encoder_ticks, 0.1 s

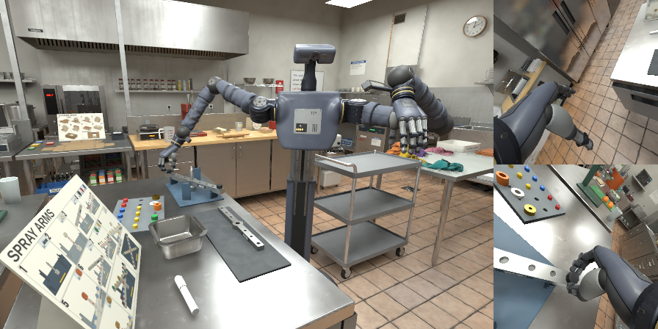R joints 51 130 -117 96 44 8 68, 80 -719 984, -1 0 -100, 72 -70 0, 21, tips 14 27 124, 23 64 125, 6 63 124, -10 41 57, -22 41 51. L joints 80 49 -52 108 62 -97 47, 563 238 1246, 0 0 -100, -100 0 0, 96, tips 15 12 123, 21 -106 124, 4 -106 125, -13 -107 122, -28 -104 102. Torso joints 810. Base. Camera 1398 -80 1392, -95 -15 -26, -16 99 1
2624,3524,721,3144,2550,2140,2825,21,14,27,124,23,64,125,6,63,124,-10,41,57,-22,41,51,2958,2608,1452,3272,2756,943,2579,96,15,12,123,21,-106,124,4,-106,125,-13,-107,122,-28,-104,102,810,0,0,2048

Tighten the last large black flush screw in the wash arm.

2758,3569,751,3232,2542,1821,2974,6,17,38,121,23,61,124,6,60,123,-10,42,56,-21,41,52,2960,2605,1452,3268,2756,942,2578,96,15,12,123,21,-106,124,4,-106,125,-13,-107,122,-28,-104,102,808,0,0,2048
